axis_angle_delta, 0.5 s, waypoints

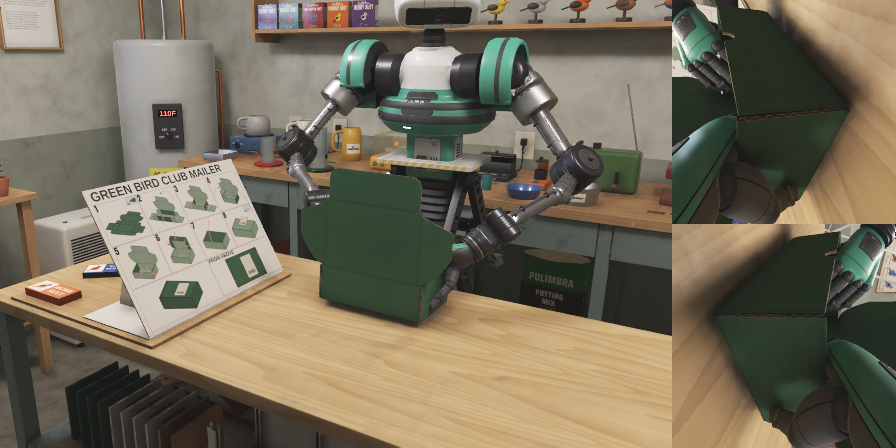R 555 -3 41, 74 4 -68, -4 100 2, 4, tips 15 38 123, 21 57 125, 5 57 125, -12 58 121, -28 59 109. L 544 221 35, 74 2 -67, -3 100 0, 4, tips 13 -36 124, 20 -55 124, 4 -55 126, -12 -56 121, -27 -55 109. Base. Camera 1596 633 522, -82 -49 -28, -51 86 0

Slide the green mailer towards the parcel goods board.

right position: -0.1 0.5 0.1; rotation: -0.88 -0.43 -0.18 0.3; gripper: 0.0; thumb: 0.3 2.6 -1.2; index: -0.1 -1.4 -0.6; middle: 0.0 -0.8 -0.3; ring: 0.1 -0.2 -0.1; little: 0.0 0.1 0.0
left position: -0.1 0.4 0.0; rotation: -0.98 -0.15 0.13 0.5; gripper: 0.0; thumb: 0.3 -2.9 -1.3; index: 0.0 1.1 -0.5; middle: 0.0 1.0 -0.4; ring: 0.0 0.1 0.0; little: 0.0 0.1 -0.1
base: -0.1 0.0 0.1
